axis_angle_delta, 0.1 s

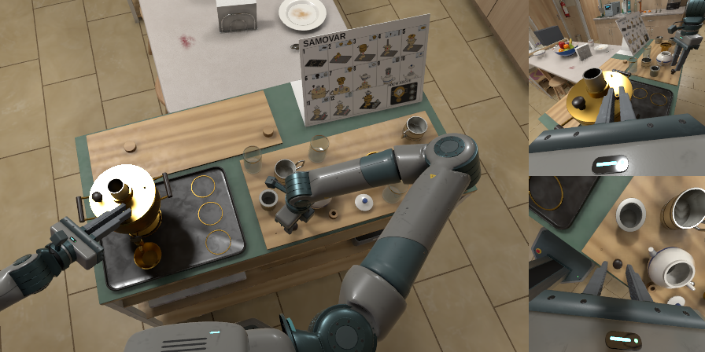R 418 -295 63, 0 0 -100, 51 -86 0, 43. L 526 139 228, 52 -74 -43, -82 -57 0, 11. Base. Camera 52 -95 1294, 40 -12 -91, -29 -96 0

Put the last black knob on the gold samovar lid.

right position: 0.2 -0.1 -1.8; rotation: -0.92 0.38 0.00 0.5
left position: 0.1 0.0 -0.2; rotation: 0.27 0.93 0.25 0.2; gripper: 0.0
base: 0.0 0.0 0.0
